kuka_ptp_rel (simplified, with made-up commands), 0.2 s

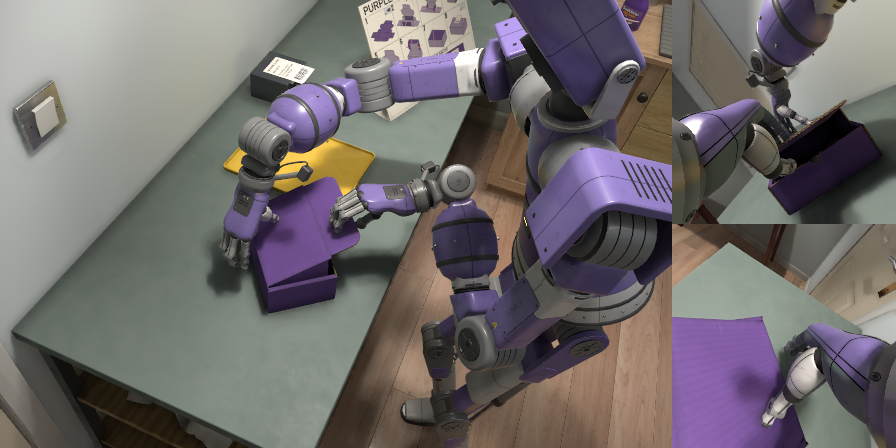R joints 82 23 -67 80 65 -77 -5, 530 -39 90, -16 -24 -96, 54 79 -29, 96, tips 15 -11 123, 21 103 125, 4 103 125, -12 104 122. L joints 31 4 -75 122 -61 -99 61, 364 -55 132, 60 10 -80, -79 -13 -60, 31, tips 15 -25 124, 21 -71 125, 4 -71 125, -13 -70 122. Torso joints 487. Base. Camera 477 705 994, -8 -66 -75, -100 4 8

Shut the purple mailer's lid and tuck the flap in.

R: PTP_REL {A1 -4.05, A2 4.09, A3 2.02, A4 5.48, A5 -1.64, A6 6.35, A7 1.37}
L: PTP_REL {A1 -2.45, A2 0.81, A3 -0.67, A4 -3.40, A5 -0.80, A6 1.57, A7 4.40}
L: GRIP(32.7)
L: SET_thumb({thumb_x 0.2, thumb_y -1.7, thumb_z 0.2})
L: SET_index({index_x 0.0, index_y -1.1, index_z 0.1})
L: SET_ring({ring_x 0.1, ring_y 1.8, ring_z 0.3})
